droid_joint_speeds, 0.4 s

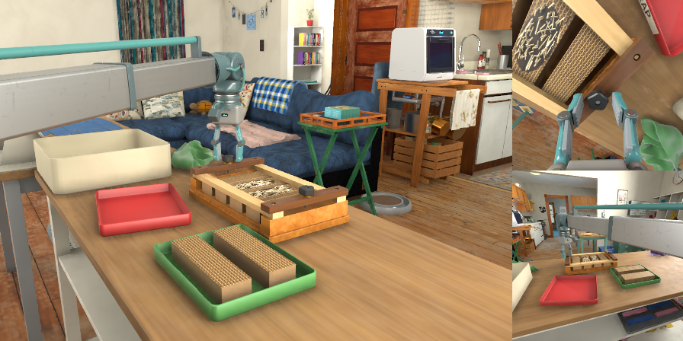R joints -30 93 265 261 0 -92 167, 905 490 899, 0 0 -100, -68 74 0, 46. Torso joints 591. Camera 332 -503 1179, 53 80 -27, 83 -55 0

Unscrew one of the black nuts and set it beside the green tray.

[0.00, 0.00, 0.001, 0.001, 0.00, 0.00, 0.00, 0.75, 0.000]
